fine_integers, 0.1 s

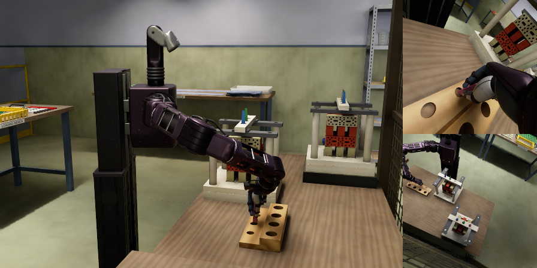R 395 -264 55, 0 0 -100, -26 96 0, 3, tips 12 30 104, 20 45 105, 5 45 105, -8 35 52, -18 34 47. Base. Camera 241 -1512 586, -1 98 -21, 100 2 0
39512,-26357,5489,4185,-31130,48,262,1234,2997,10394,2032,4509,10518,538,4530,10464,-821,3461,5217,-1828,3365,4713,0,0,0

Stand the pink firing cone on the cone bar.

40017,-25270,9643,4200,-31124,47,0,1263,3206,10341,1984,4325,10457,534,4455,10435,-824,3486,5187,-1808,3382,4674,-9,11,1
